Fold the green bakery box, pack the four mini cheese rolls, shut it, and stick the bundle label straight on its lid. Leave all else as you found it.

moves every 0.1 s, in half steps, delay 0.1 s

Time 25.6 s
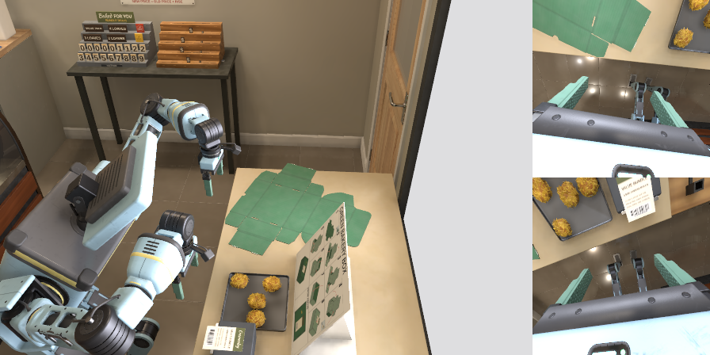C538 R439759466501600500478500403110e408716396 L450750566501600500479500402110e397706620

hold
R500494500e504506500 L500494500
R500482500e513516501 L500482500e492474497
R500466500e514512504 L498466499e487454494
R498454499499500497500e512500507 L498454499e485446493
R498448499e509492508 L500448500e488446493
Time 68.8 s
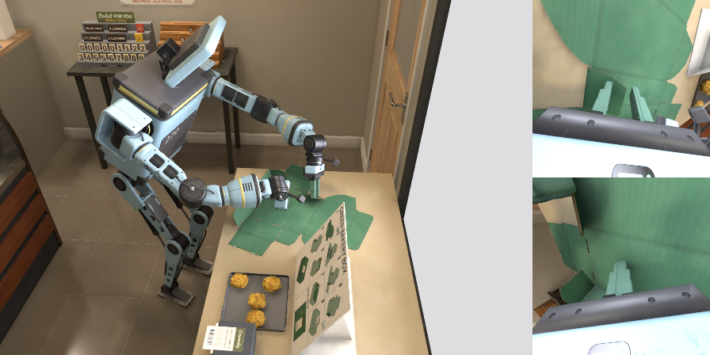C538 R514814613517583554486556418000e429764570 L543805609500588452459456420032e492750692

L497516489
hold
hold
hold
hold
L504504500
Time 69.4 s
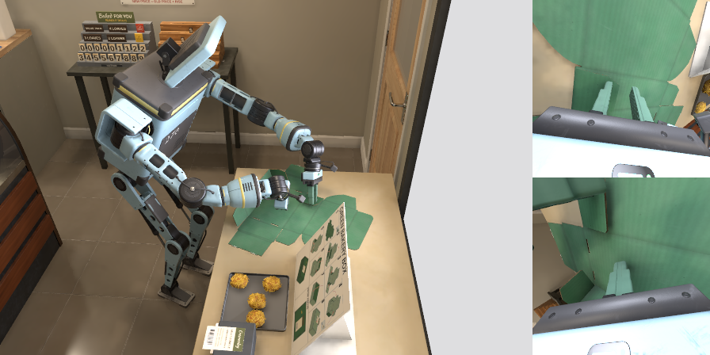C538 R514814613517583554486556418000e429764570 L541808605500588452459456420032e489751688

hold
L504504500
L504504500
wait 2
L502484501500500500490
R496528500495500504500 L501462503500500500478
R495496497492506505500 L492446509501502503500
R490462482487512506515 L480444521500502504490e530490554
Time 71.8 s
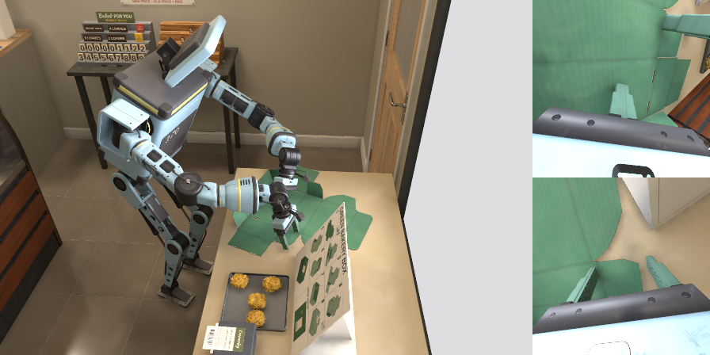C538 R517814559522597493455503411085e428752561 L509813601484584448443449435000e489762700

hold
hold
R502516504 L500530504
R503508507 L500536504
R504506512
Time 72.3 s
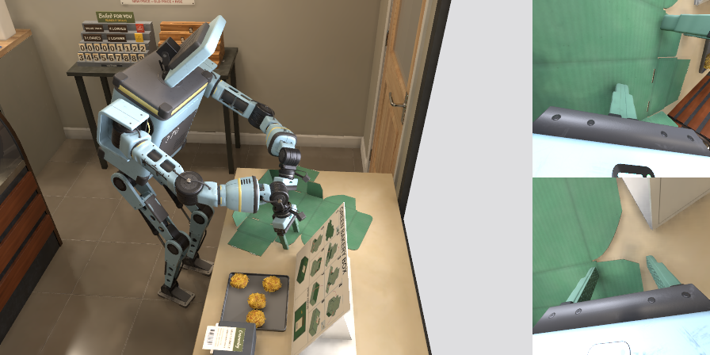C538 R517814559521597491455502411085e429752562 L509813601484583447443448436000e490763701

R508504517
R511506524
R514506527
R509506522
R508506514
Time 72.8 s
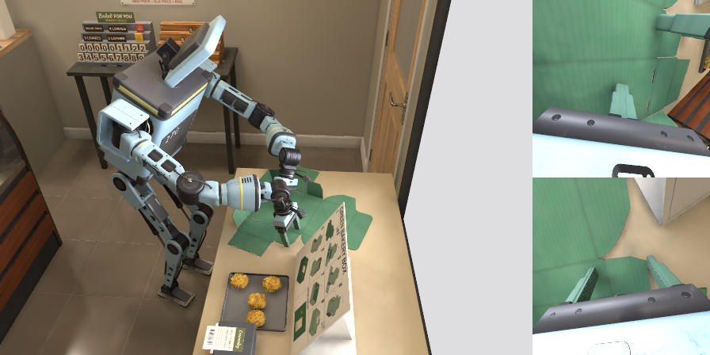C538 R518814562521597492455503411087e429752563 L509813601484583447444448436000e490763701

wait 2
R507504511
R505502510
R505498510
R507496511
R506490513506500499500
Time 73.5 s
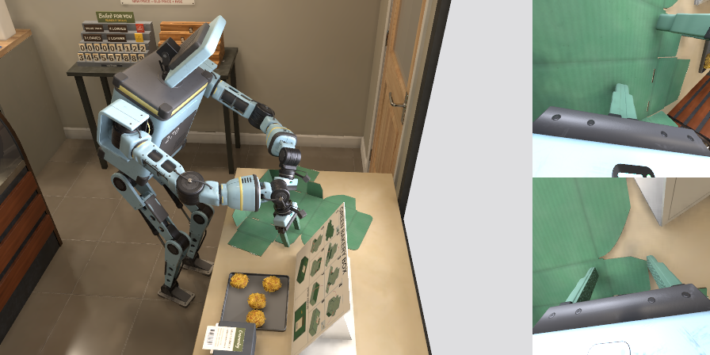C538 R518814562522597492455503411087e429752563 L509813601484583447444448436000e490763701

R508484514507500497500
R509478515512500496500
R510470518516498493500e492488483
R511462524521498489500
R515460528524500489500
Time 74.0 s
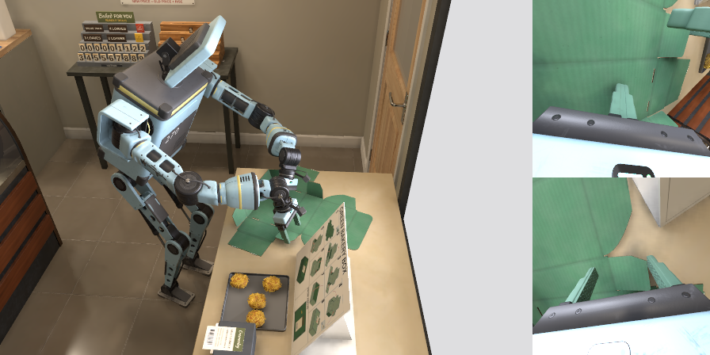C538 R518809562524597497455509411087e428750560 L509813601484583447444448436000e490763701

R516464531524500489500
R513474525522498491483
R494492487522500491500
R477508450521500489480
R473532438517500492500
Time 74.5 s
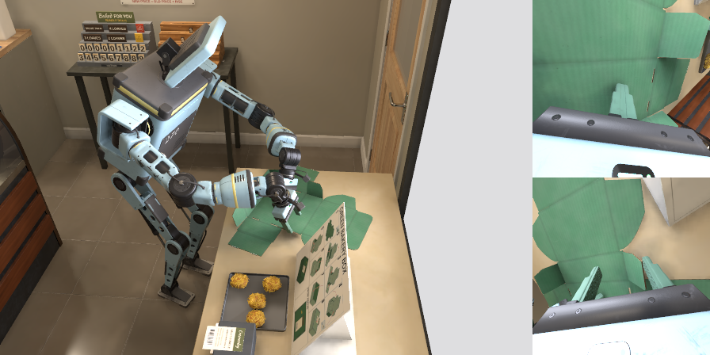C538 R519799564532594514457528414070e424749555 L509813601484583447443448436000e490763701

R482548453510500495490
R492554479507500497500
R502544497507500497495
R510526511509500496500
R517508522510500495495
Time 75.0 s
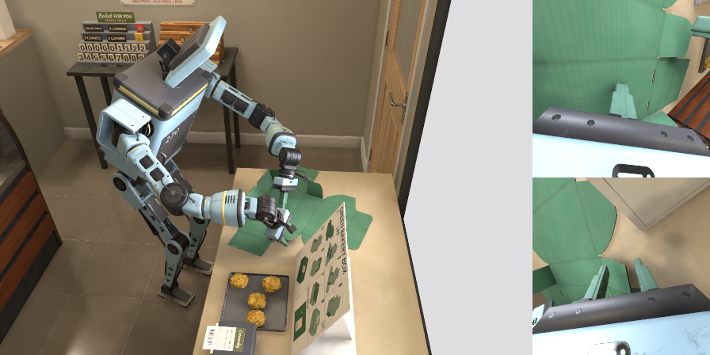C538 R514810555537590523459538417045e418756552 L509813601484583447444448436000e490763701

R519488531510500495500
R521476534507500497494
R525480544487500509500e529476514
R527494548467500519479e549464531
R521506534454500525500
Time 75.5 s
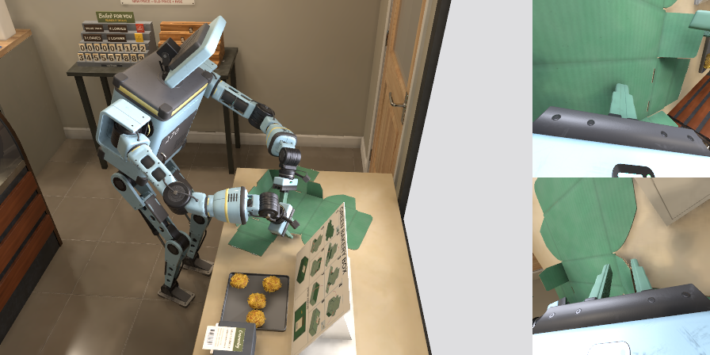C538 R518807564537589525459541418034e421755555 L509813601484583447443448436000e490763701

R511516516451500526480
R503514502461500520500
R502510501478500512500
R500510496491500506500
hold
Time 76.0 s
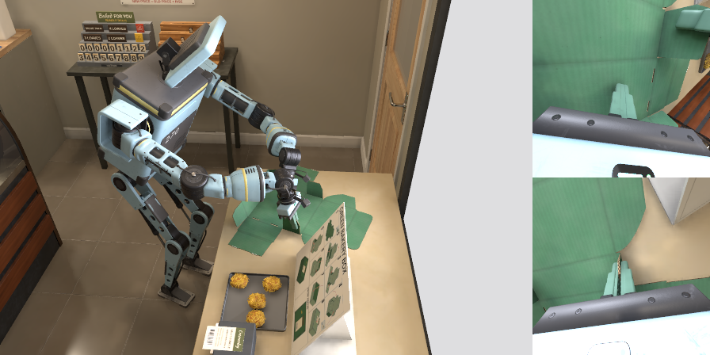C538 R521807568521597490455501411003e433748566 L509813601484583447444448436000e490763701

hold
R494502499497500498500
R489494503494500494500
R479486508491500487500
R471480512490498482500
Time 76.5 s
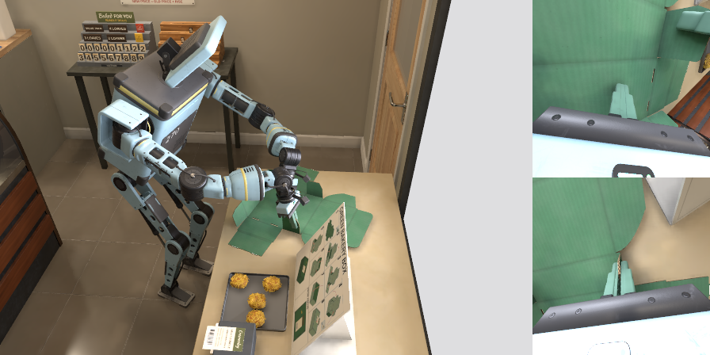C538 R521806569524596487455499411003e431749563 L509813601483583447444448436000e490763701

R465480518489498476500
R462484519485498474500e445506452
R458492521486496477500
R457500523491496485500
R457510523499496497500
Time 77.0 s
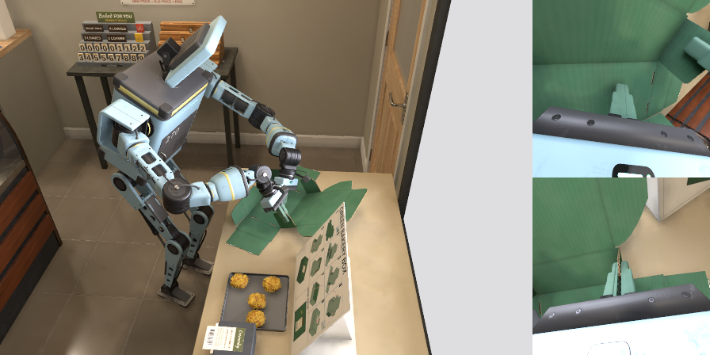C538 R513801572548584474454499411003e418752550 L509813600483583447444448436000e490763701

R459518524504496509500
R459526524507496519500
R460532522510496525500
R461538520512496529500
R465544518514496530500
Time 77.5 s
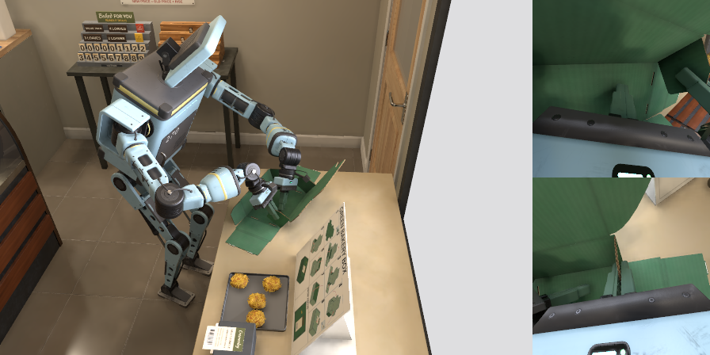C538 R504802577547585476454500411003e413753548 L509813600483583447443448436000e490763701

R470544514514496527500
R476542511511498524500
R487534506
hold
hold
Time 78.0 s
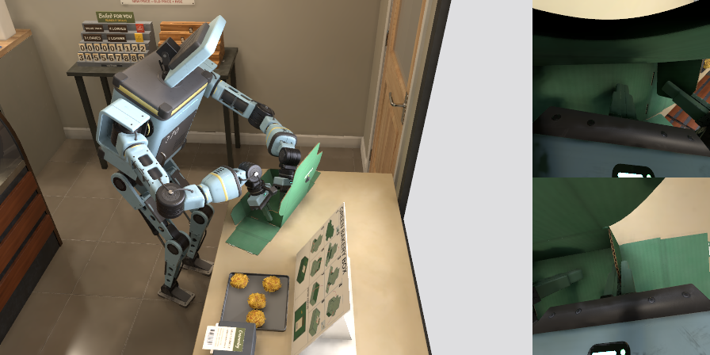C538 R498807580533593482455499411003e414754548 L509813600484583447443448436000e490763701

hold
R494528501e500502500
R491532504 L500532504506500501500
R491532504 L496510510507494507500
L493482515511488512500
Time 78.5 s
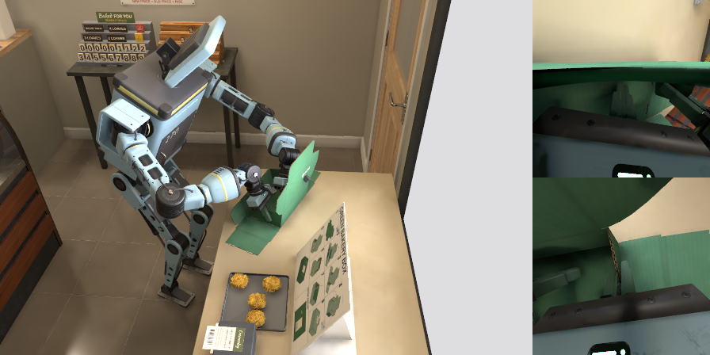C538 R497808580533593482455499411003e414754548 L509813600484583447443448436000e490763701

L495444527511486516500
L503410537507486519500
L515400566505494518500e532460558
L530406595502502515500e532462581
L546438619495504511500e521482603
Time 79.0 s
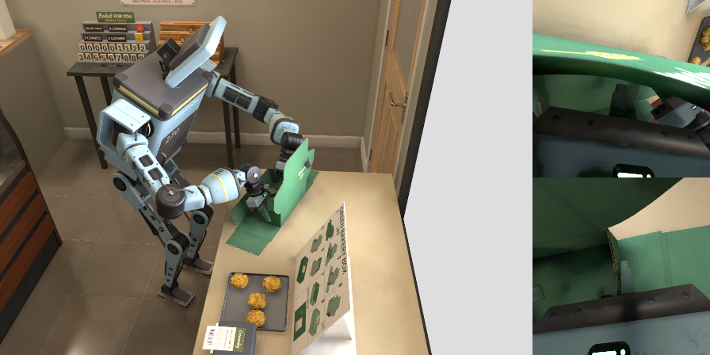C538 R496809581532593483455499411002e413754548 L509796610477584451458446427000e495757709

L555472631489504510500e506502615
L563492641486502510500e496510616
L571500643486500510500e489506609
L574514641487500509500e486502590
R499518497504500505500 L574526634491502506500e485500569
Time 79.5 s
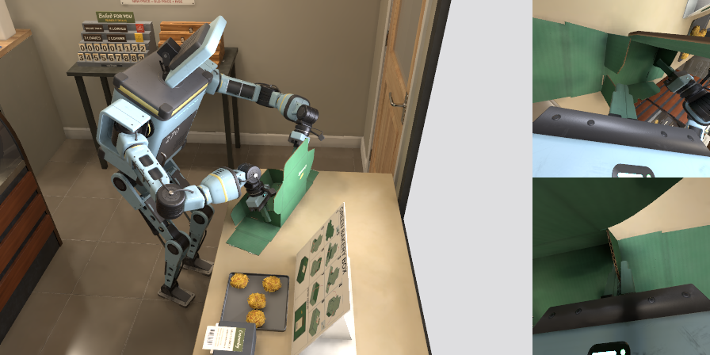C538 R496809581532593483455499411002e413754548 L523787646469576444463436433000e496756739

R498516496508500503500 L566542617495502504500e487502544
R498516496513500499500 L555554593496500502500e491506522
R499516494517500496500 L539560562
R497516493518500495500 L523558538
R496514495520500494500 L511538516
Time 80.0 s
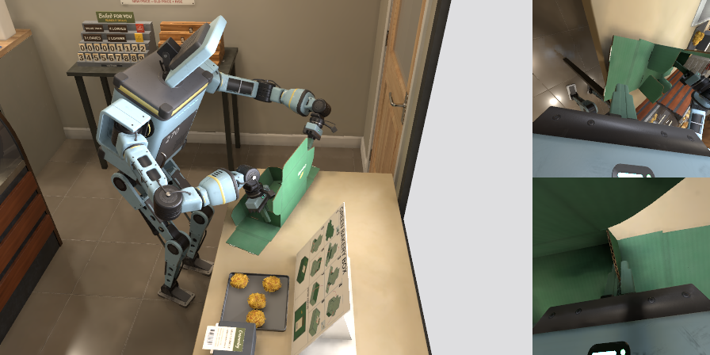C538 R496809581535593489456506411002e411755547 L539798676466572439465430438000e493757750

R496514495521500492500 L505514503
R498514496519502493500
R498512496515502495500
L496502491
L490502482
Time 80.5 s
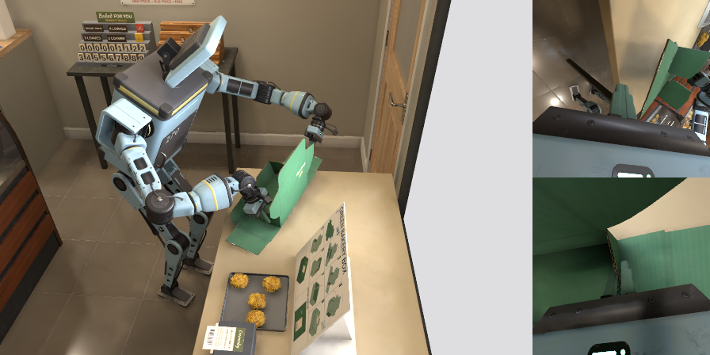C538 R496809580540591501457520412003e404756543 L540802678466572440464430438000e492758749

L485504472
L482504468
L483504470
L486504477
R498514499500502500500 L492498486
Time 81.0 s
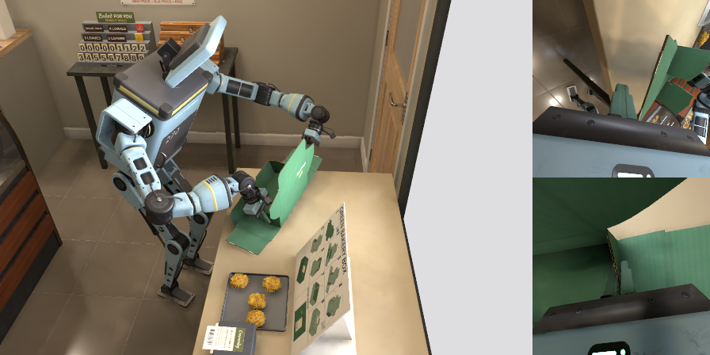C538 R496809580540592502457521412003e404756543 L537803671466572440464431437000e492760748

R497514501495502504500 L496494491
R499516502491500506500 L496490491
R499516502487500509500 L495488490
R499516502485500512500 L496486488
R499516502486500515500 L496488488
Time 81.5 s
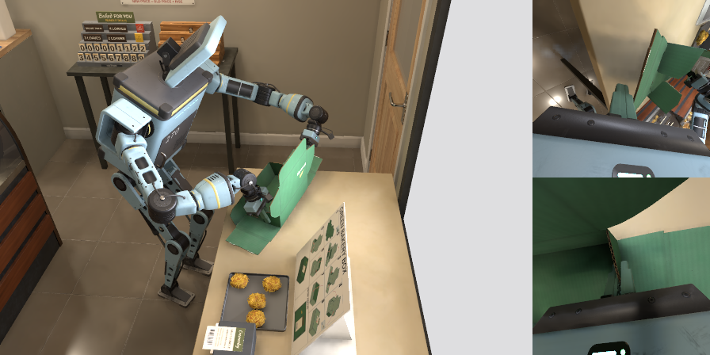C538 R496809580538592494456513411002e407756545 L535801668466572440464431437000e492760748

R499516502487500513500
R497516501490500512500
R498516499
hold
hold
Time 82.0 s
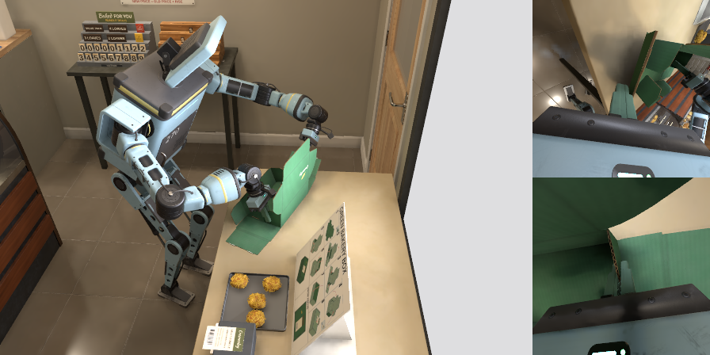C538 R496809581532593484455500411002e413755548 L534799666466572440464431437000e492760748

hold
R497516498500500504500 L501500498
L498500499
hold
L499500497
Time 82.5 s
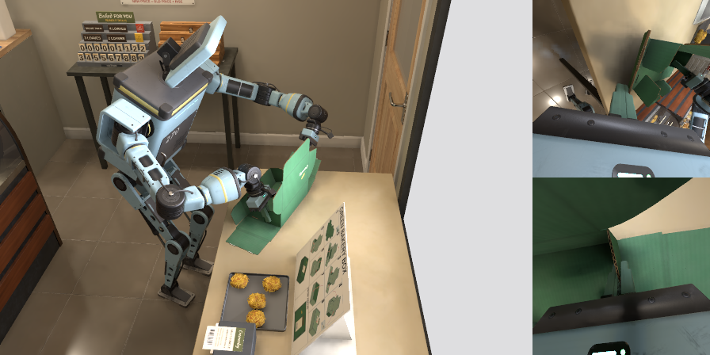C538 R496809581532593484455500411002e413755548 L534799666466572440464431437000e492760748

L501500498
hold
L499496497
L491474480
L481450462e510482495
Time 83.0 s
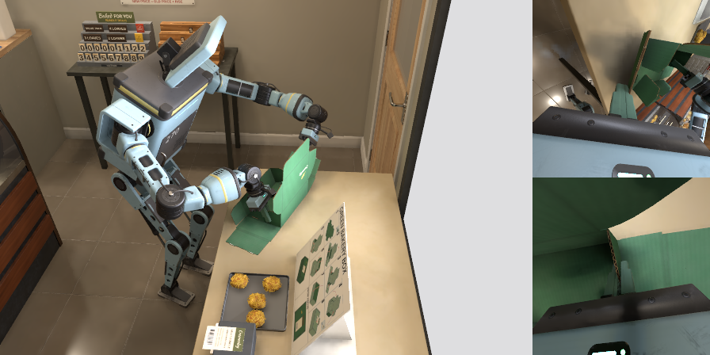C538 R496809581532593483455500411002e413755548 L533798666466572440465431437000e492760748

L474442451
L471444449502498501500
L469452445503486502500
L470460443508472503510
L471472449512456503508
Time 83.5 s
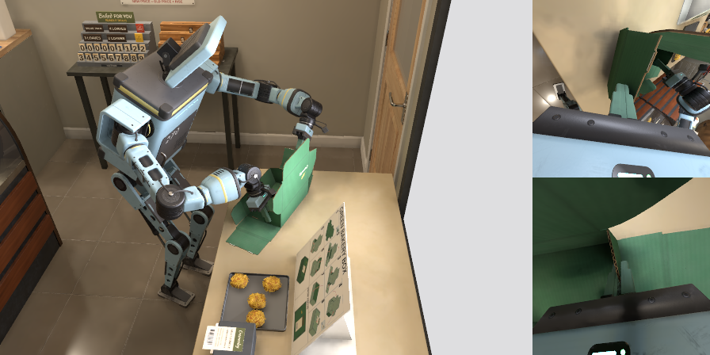C538 R496809581532593484455500411002e413755548 L526783652470573439470432433000e495756745

L473484457515446502520
L474498474517442503500
L474506486515444502534
L472512492515444502500
L470516491514446504528e505494492
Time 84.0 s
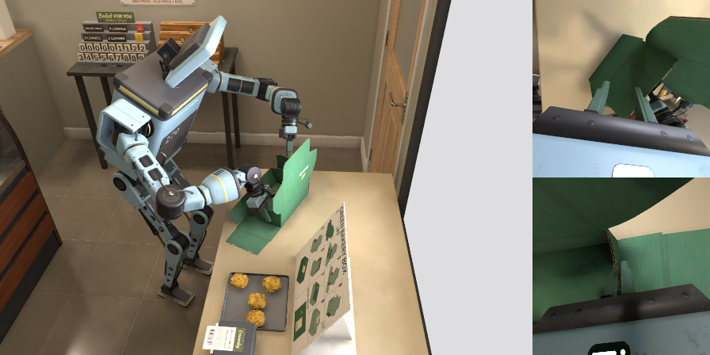C538 R496809581532593483455500411002e413755548 L518781644500582442509443419047e495754747

L468518491514448504500
L466518490514450504527
L466522490514452504500
L466524490512456503521
L462536488513456501500
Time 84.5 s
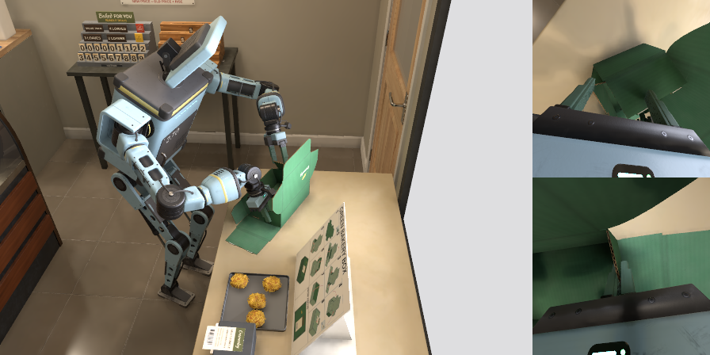C538 R496809581532593483455499411002e413755548 L509786642522588458548453426095e496754741

L467540484510460499481
L493534481494486491500
L517524480483516485469
L520526487499528497500e501494513
L511534490522528514500
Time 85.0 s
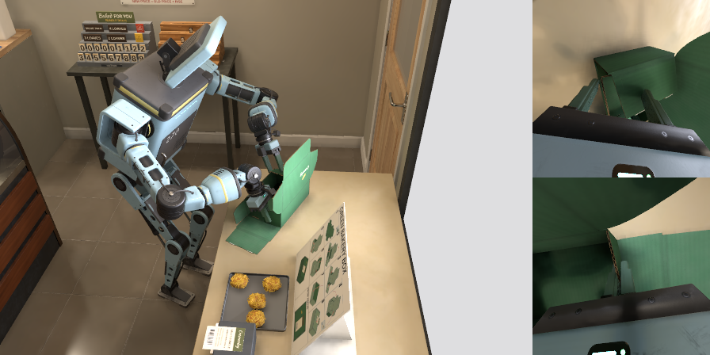C538 R496810581532593483455499411002e413755548 L506793637533585459554448434073e495760735

L505532496536518522505
L499524502540512523517
L500512512534520514500
L504506519525532506500
L513506517517546499500
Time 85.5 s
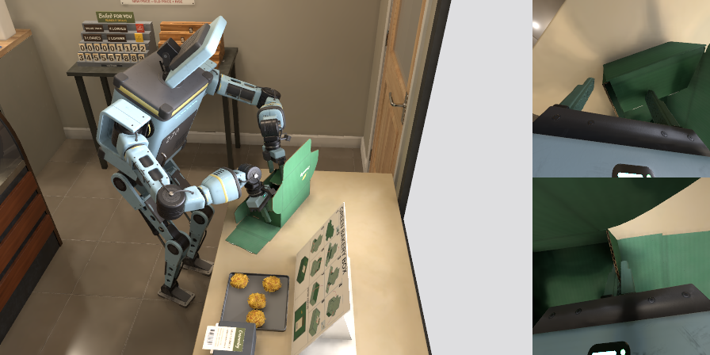C538 R496810581532593483455499411002e413755548 L507798638513597482544478413091e498755725

L522504509510560495485
L527502498507566493500e507478497
L529502488506566490475e506476490
L527502484504566490500
L522502483501564491492
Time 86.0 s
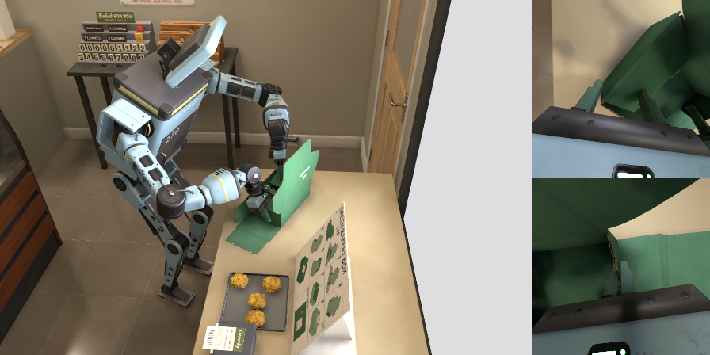C538 R496810581532593483455499411002e413755549 L512798638510598484488485402063e499750724

L516502482501554491500
L512504484502542489495
L513512487511524483500
L516522486519506474495
L517536487512500470500
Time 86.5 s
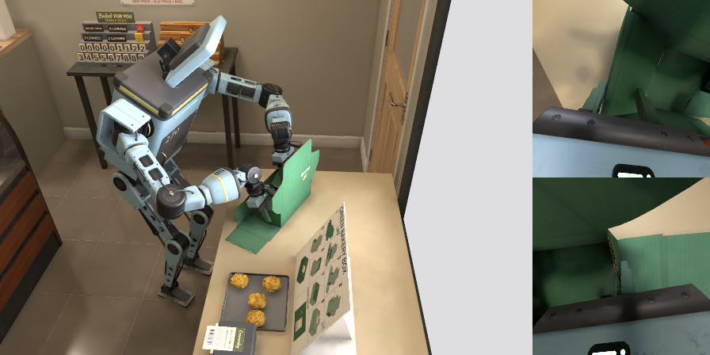C538 R496810581532593483455499411002e413755549 L516799634515598486450495413048e500748720

L517548487498500473500e495514492
L516550489494500480500
L514540492495500485490
L512524500498500492486
L507512504499498497490
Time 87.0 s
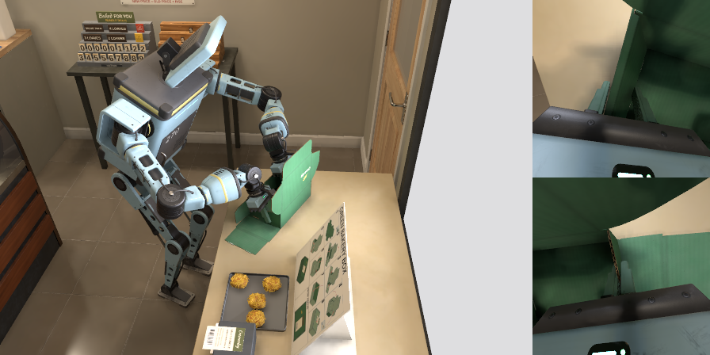C538 R496810580531593482454498411003e413755548 L521808633535593487450506414036e499750717

L506504506498498499490
L508502510500498500490
L508500510501498498490
L505500508504496498490
L504502505504496498490
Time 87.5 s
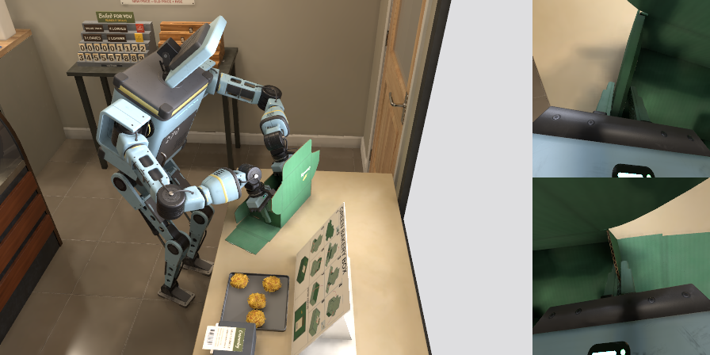C538 R496810580532593483455499411002e413755548 L522808634534593484449504414024e499750720

L504502505504496498490
L502504504506496499490
L503504502507496497490
hold
L503504502507496497491
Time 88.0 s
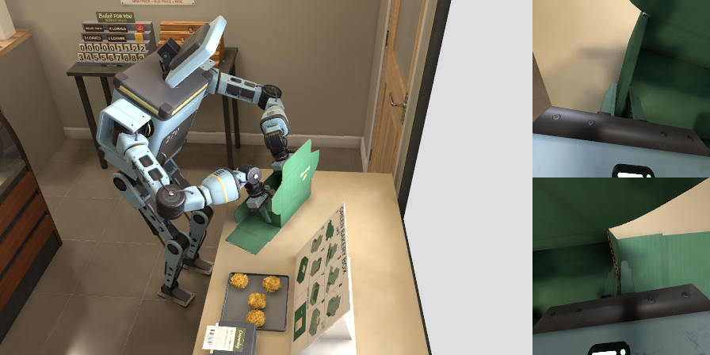C538 R496810580532593483454499411002e413755548 L522807635534593483449503414017e499750721

L502500501507496497492
L503500499508496498493
L503500499507496500493
L501502498506496499494
L501504498506496499495
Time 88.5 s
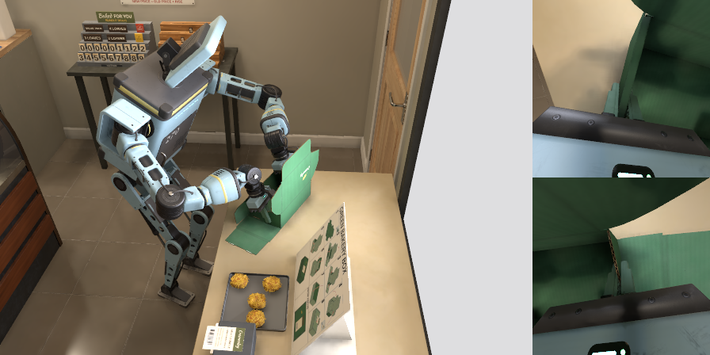C538 R496810580532593483454500411003e413755548 L522807635534593484449504414010e499750721

L502502497506494499495
L502502497506494499495
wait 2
L501504498506494499507
hold
L502508497
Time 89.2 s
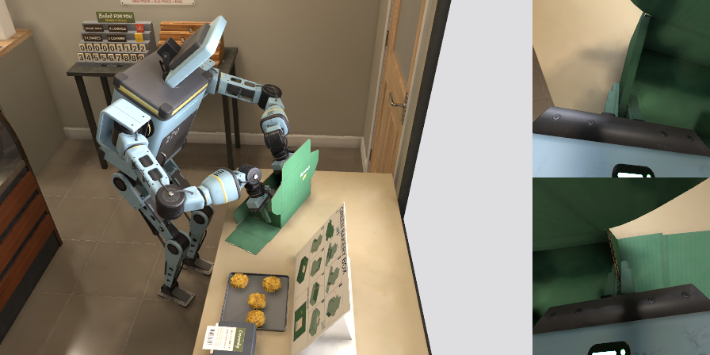C538 R496810580532593483454500411003e413755548 L522807635534593484449504414010e499750721

L500514496503496499507
L500522496
L498526496503498499507
L498536496
L498536496503496499507
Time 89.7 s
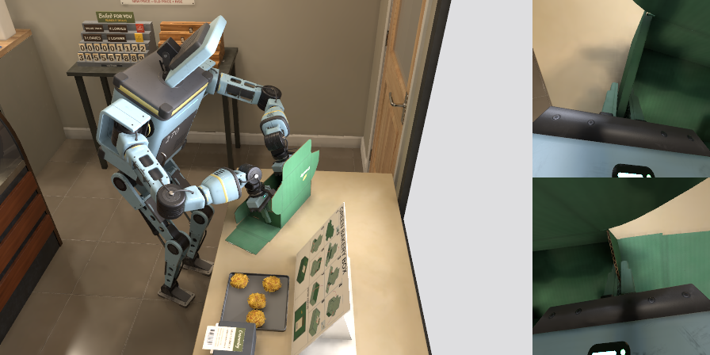C538 R496810580531593482454498411002e413755549 L523809636535593485450505414014e499751720

L498532496503496499500
L498532496
hold
L499528497
L499528497
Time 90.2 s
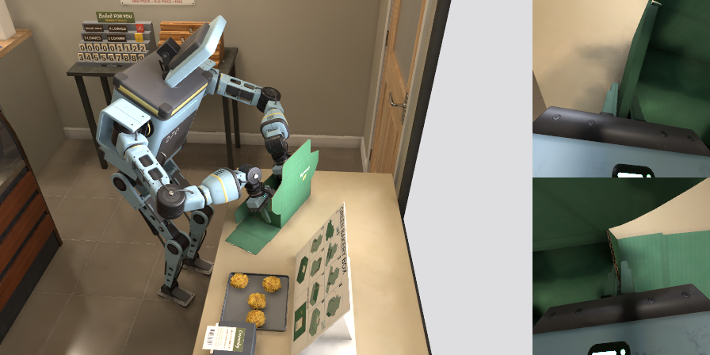C538 R496810580531593482454498411002e413755549 L522812636533593486450505414013e498753720

hold
hold
hold
hold
hold
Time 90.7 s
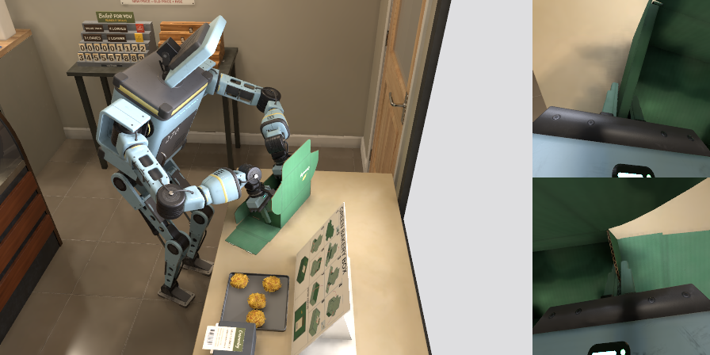C538 R496810580531593482454498411002e413755549 L522812636533593486450505414013e498753720

R498506503505498503518 L499524494496504500490e500504504
R499500506505500503532 L497520493489508503500
R508488514503508502500 L499520494493508500494
R520478524500516500500e532488520 L502520497496504495495
R529486540498514499500 L502520497496500495495
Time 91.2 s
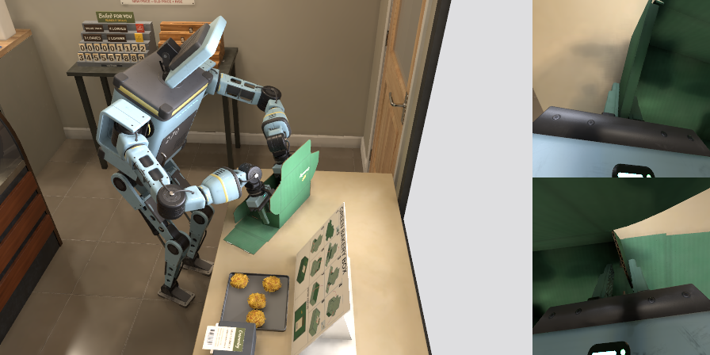C538 R496809582530594483452500412034e415755549 L522812635529594481446500416010e498752722

R540496549498506496500 L501520498496500495495
R552502537
R558502517
R550502503
R534502495
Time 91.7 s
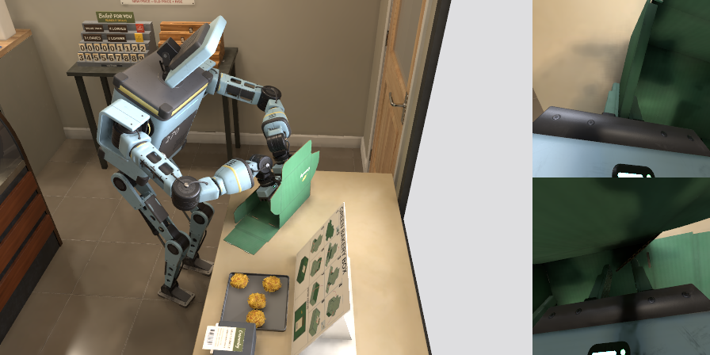C538 R508807591531593480447499415035e426754560 L522812635530594481446500416009e498752722

R519500493
R504500498
R481498507502500501500
R457494513501496506490e482496477
R434472503497476508500e466482453
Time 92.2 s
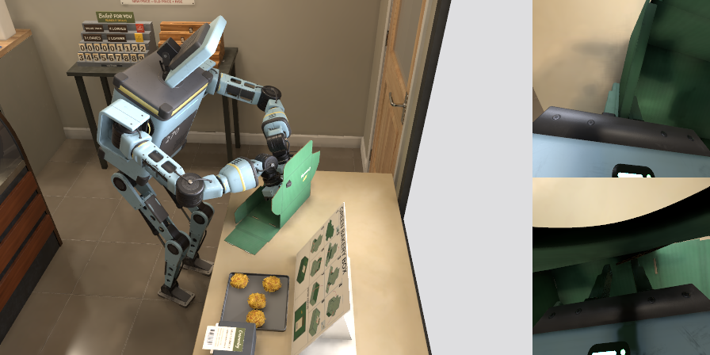C538 R510806592531593480447500415034e428754561 L522812635530594481446500416009e498752722

R418452488493452512485
R409446476489438514500
R410448474486430515495
R414462483486424515500
R420474492486422515494e448464458
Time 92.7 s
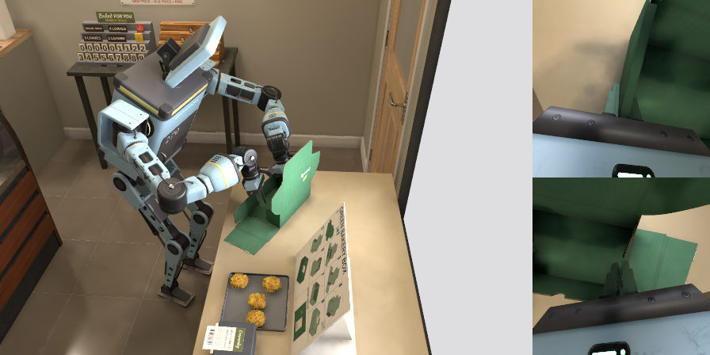C538 R489795588528595485488488401006e414747546 L522812635530594481445500416009e498752722

R423486499483422515500e453468466
R426494501484422514500e454476471
R426510501487422513500e450486474
R427526499489426514500e452496479
R447554498493442512500e461510487
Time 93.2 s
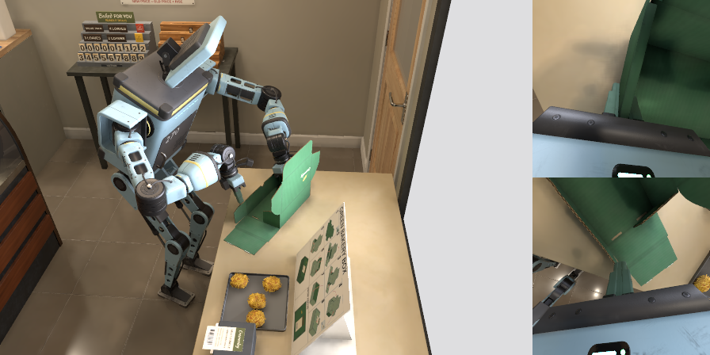C538 R467791587524597491559478422000e400740536 L522812635529594481445500416009e498752722

R473578495496462510517
R493570493499480509500
R507544493502492508538
R514524492502496508500
R517514492502498508530
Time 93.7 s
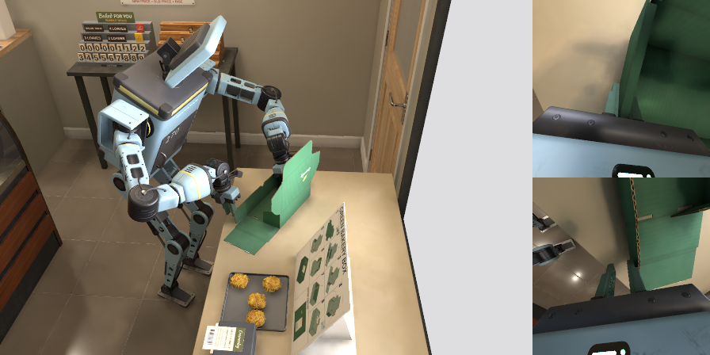C538 R460806586517598495583483446029e395744535 L522812635530594481445500416009e498752722

R524506499502500508500
R533502507502500508524
R548500525501500510500
R560500540500500512485
R566500553500500512500
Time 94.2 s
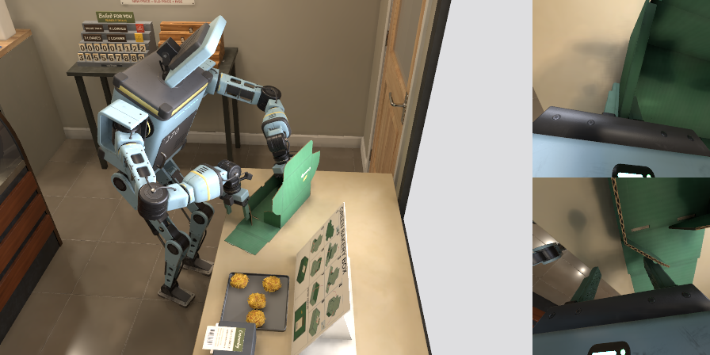C538 R467808588509600497584491447076e404745539 L522812635530594481446500416009e498752722

R562498560504500509465e577500553
R550498552505500508500
R536500537505500508471
R517502522
R504502512502500501477
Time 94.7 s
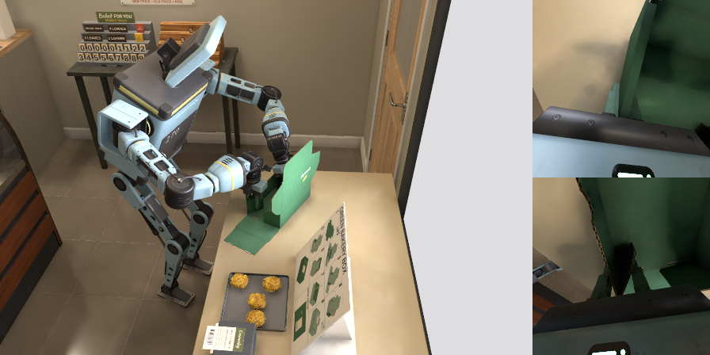C538 R481808601499600499584500446024e422746552 L522812635530594481445500416009e498752722

R501504506
R500504504
R499504506501498498500
R499504506
hold
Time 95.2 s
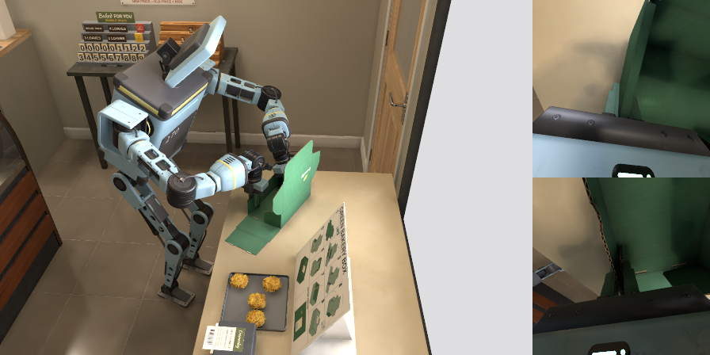C538 R481808603499600499584500446010e423746553 L522812635530594482446501416009e498752722

hold
R500502504502496501510
R500498504502496501523
R501490503
R502474497500500500514
